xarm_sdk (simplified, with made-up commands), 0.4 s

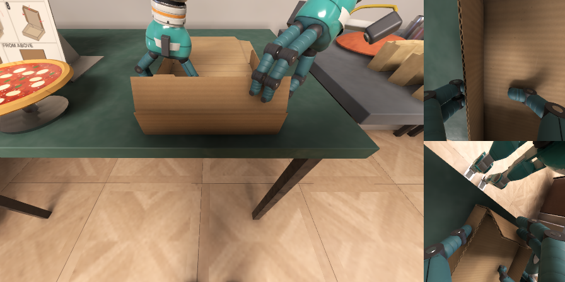R 411 -109 72, -36 44 -83, -51 65 56, 77, tips 0 -49 145, 12 45 147, -12 46 147. L 534 111 9, 1 22 -98, -1 -98 -22, 43, tips 0 29 129, 12 -32 131, -12 -31 131. Base. Head 0 50. Camera 183 -1 217, 64 0 -76, 0 -100 0
right.set_servo_cartesian([411.3, -108.7, 72.2, 145.6, -0.4, -141.2])
right.set_gripper_position(521)
right.move_thumb(0.0, -48.6, 145.2)
right.move_index(11.5, 45.4, 146.9)
right.move_middle(-11.5, 46.1, 146.6)
left.set_servo_cartesian([534.0, 110.6, 8.5, -167.4, -0.7, -0.8])
left.set_gripper_position(293)
left.move_thumb(0.0, 29.1, 129.4)
left.move_index(11.5, -31.5, 130.9)
left.move_middle(-11.5, -31.4, 130.8)
base.move(0.0, 0.0, 0.0)
head.move(0.0, 49.9)

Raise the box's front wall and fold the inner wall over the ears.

right.set_servo_cartesian([439.6, -101.3, 60.2, 157.8, -0.2, -141.5])
right.set_gripper_position(424)
right.move_thumb(0.0, -44.9, 146.2)
right.move_index(11.5, 46.2, 146.4)
right.move_middle(-11.5, 45.7, 147.0)
left.set_servo_cartesian([529.9, 111.0, -1.1, -166.4, 0.2, -1.3])
left.set_gripper_position(287)
left.move_thumb(0.0, 32.9, 131.5)
left.move_index(11.5, -26.7, 128.9)
left.move_middle(-11.5, -27.8, 130.3)
